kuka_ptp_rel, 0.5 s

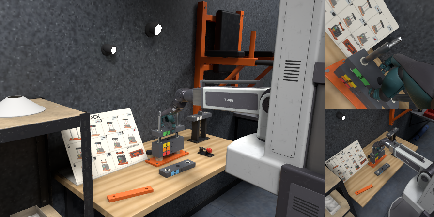R joints 1 84 42 3 -46 -23, 684 -1 169, 6 -18 -98, 96 29 0, 49, tips 17 11 123, 24 76 123, 7 73 124, -8 28 64, -17 31 57. Torso joints 700. Base. Camera -400 883 586, 77 -60 -21, -61 -79 2

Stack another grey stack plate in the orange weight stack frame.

PTP_REL {A1 -0.01, A2 -3.64, A3 4.2, A4 0.20, A5 3.63, A6 -0.28}
GRIP(33.6)
